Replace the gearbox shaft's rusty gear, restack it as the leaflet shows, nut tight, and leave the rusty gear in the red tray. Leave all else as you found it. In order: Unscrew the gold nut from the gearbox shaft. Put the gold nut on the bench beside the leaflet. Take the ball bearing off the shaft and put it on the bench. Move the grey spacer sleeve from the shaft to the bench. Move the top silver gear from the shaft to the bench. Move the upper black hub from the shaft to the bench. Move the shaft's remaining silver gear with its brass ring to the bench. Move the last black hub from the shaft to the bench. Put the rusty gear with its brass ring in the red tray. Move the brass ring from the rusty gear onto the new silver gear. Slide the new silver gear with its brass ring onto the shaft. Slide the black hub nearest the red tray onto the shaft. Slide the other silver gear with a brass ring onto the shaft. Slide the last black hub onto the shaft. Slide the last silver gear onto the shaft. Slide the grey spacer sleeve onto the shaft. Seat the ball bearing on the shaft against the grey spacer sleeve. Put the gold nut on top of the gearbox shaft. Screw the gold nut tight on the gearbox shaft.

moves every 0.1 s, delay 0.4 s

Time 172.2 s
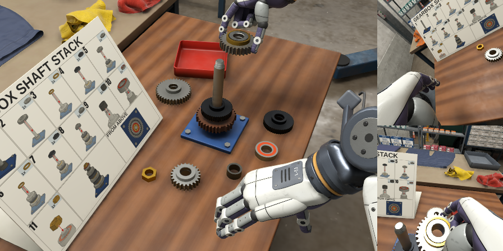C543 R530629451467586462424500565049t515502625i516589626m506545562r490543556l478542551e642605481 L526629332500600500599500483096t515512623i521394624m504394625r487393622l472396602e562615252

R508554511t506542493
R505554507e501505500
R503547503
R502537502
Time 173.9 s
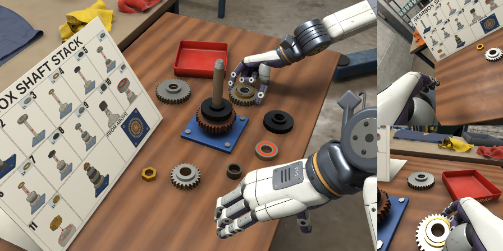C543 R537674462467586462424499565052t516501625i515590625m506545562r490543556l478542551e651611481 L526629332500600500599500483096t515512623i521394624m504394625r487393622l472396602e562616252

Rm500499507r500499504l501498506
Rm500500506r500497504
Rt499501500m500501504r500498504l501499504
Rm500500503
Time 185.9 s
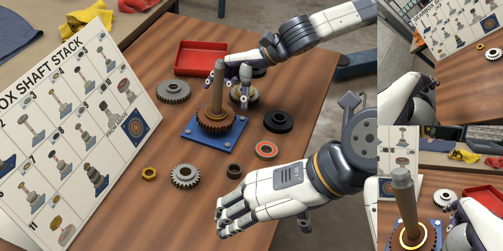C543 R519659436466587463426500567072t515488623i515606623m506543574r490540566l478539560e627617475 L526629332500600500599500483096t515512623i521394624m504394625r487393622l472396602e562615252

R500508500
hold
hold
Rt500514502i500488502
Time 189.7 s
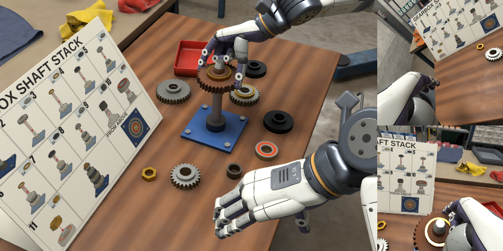C543 R516633430469587462424501565060t512496624i514597625m506545563r490543556l478541551e621609474 L526630332500600500599500483096t515512623i521394624m504394625r487393622l472396602e562615252

R501465509
R499477519500501501500e503492502
R496493531e510497505
R494506544500502500500e515500507
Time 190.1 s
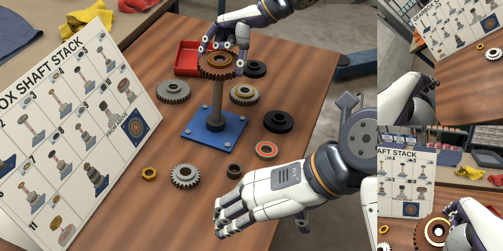C543 R516623431468587462424501566060t513496624i514597625m506545563r490543556l478541551e620606473 L526630332500600500599500483096t515512623i521394624m504394625r487393622l472396602e562615252

R494513551e516503507
R495516555500502501500e514504506
R495519554500502501500e513505505
R494523553500503501500
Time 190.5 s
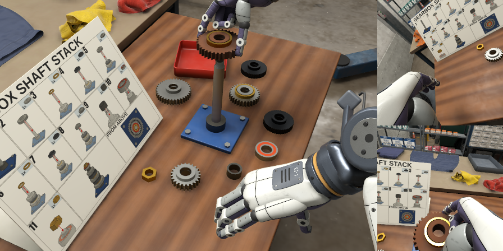C543 R515619439467587463425500566060t512496625i514597625m506545563r490543556l478541551e623604475 L526630332500600500599500483096t515512623i521394624m504394625r487393622l472396602e562615252

R494525552500503501500
R495526550
R495528549501502500500
R495531547501503500500
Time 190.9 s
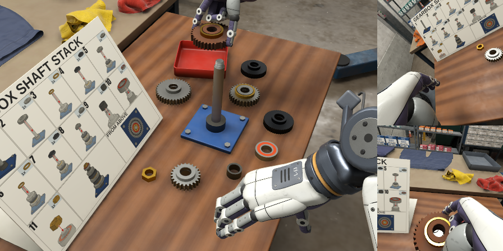C543 R512627461466587463427501568060t512496625i514597625m506545563r490543556l478541551e627606476 L526630332500600500599500483096t515512623i521394624m504394625r487393622l472396602e562615252

R495534545500503500500
R496536540500503501500
R496538534
R498534524501502500500
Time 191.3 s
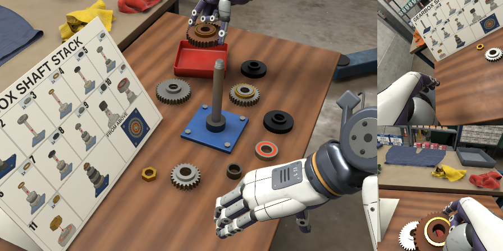C543 R510640481465587464429500570060t512496625i514597625m506545563r490543556l478541551e627610476 L526630332500600500599500483096t515512623i521394624m504394625r487393622l472396602e562615252

R499526513
R500513505
R501503501
hold
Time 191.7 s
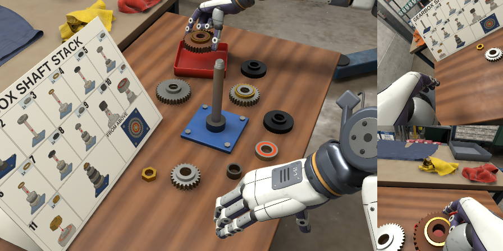C543 R508656496464586465431500572060t512496625i514598625m506545563r490543556l478541551e622615473 L526630332500600500599500483096t515512623i521394624m504394625r487393622l472396602e562615252

hold
hold
hold
R502494499
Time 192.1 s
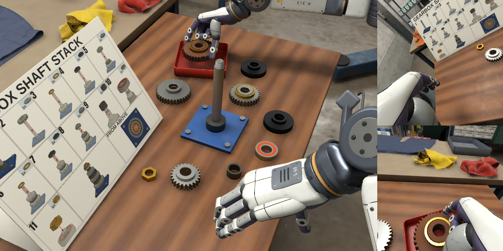C543 R508662499464587466432500573060t512496625i514598625m506545563r490543556l478541551e621617472 L526630332500600500599500483096t515512623i521394624m504394625r487393622l472396602e562615252

R502493498
hold
hold
hold
R502502500
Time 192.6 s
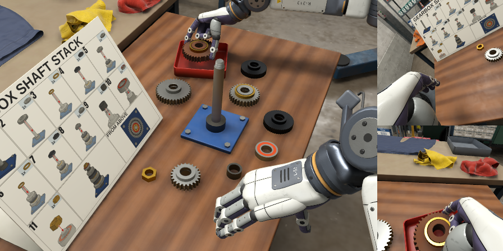C543 R508662498464587466432500573060t512496625i514598625m506545563r490543556l478541551e622617472 L526630332500600500599500483096t515512623i521394624m504394625r487393622l472396602e562615252

R502509500500501501500
R502515500
R501515500
R501513500
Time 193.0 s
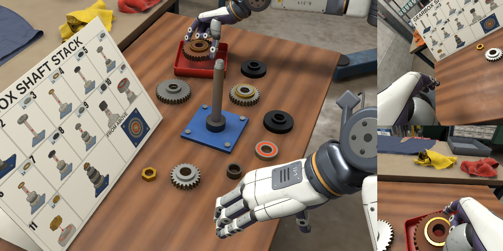C543 R508662498464587466432500573060t512496625i514598625m506545563r490543556l478541551e622617472 L526630332500600500599500483096t515512623i521394624m504394625r487393622l472396602e562615252

R501509499
R501506499
R501504500
R501500500
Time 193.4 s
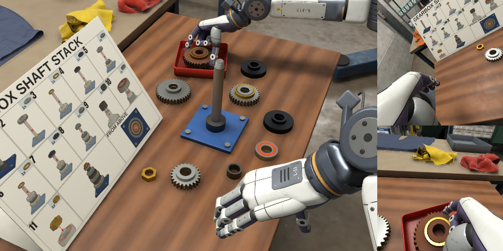C543 R508670499463586466432500574060t512496625i514598625m506545563r490543556l478541551e621620472 L526630332500600500599500483096t515512623i521394624m504394625r487393622l472396602e562615252

hold
hold
hold
R501500500t502524502i502475502
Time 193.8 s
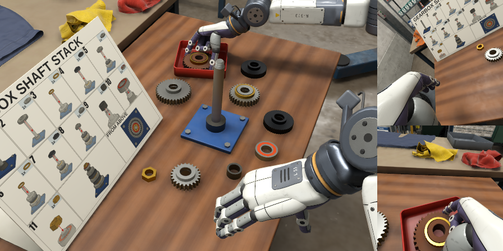C543 R508673498463586466432500574060t512496625i514598625m506545563r490543556l478541551e621621471 L526630332500600500599500483096t515512623i521394624m504394625r487393622l472396602e562615252

Rt499500500i500499500
Rt500498500i500502500
Rt500497500i500504500
Rt500497500i500503500
Ri500502500
hold
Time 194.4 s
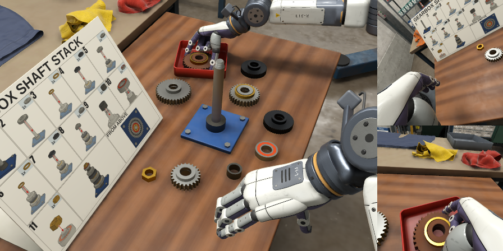C543 R508673498463586466432500574065t512493624i514601625m506545563r490543556l478541551e621621471 L526629332500600500599500483096t515512623i521394624m504394625r487393622l472396602e562615252

Rt500501500
hold
hold
hold
hold
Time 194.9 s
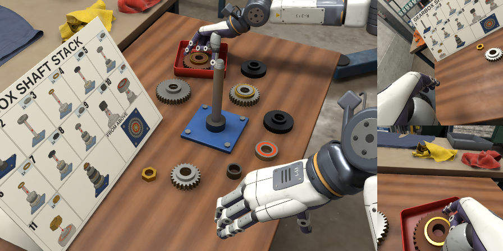C543 R508673498463586466432500574068t512492624i514603624m506545563r490543556l478541551e621621471 L526629332500600500599500483096t515512623i521394624m504394625r487393622l472396602e562615252

hold
R499502500
hold
R499502500
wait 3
R500491500
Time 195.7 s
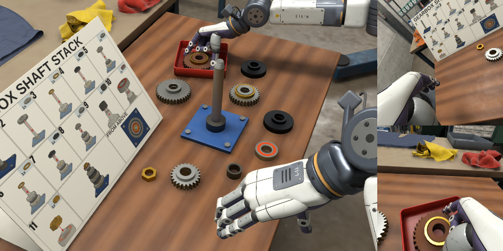C543 R508673498463586466432500574068t512492624i514604624m506545563r490543556l478541551e621622471 L526629332500600500599500483096t515512623i521394624m504394625r487393622l472396602e562615252

R500482500501500499500
R499480500505499495500i500501500m500500501r500499501l500500501
R499486498510498490500t501499500m500499505r500498504l500500503
R497491497513498487500t502499500i501500500m500500506l500499503
R497492498514498486500t502499500m500500506r500499506l501498505
R497492498514498485500m500500505r500499505l501499503
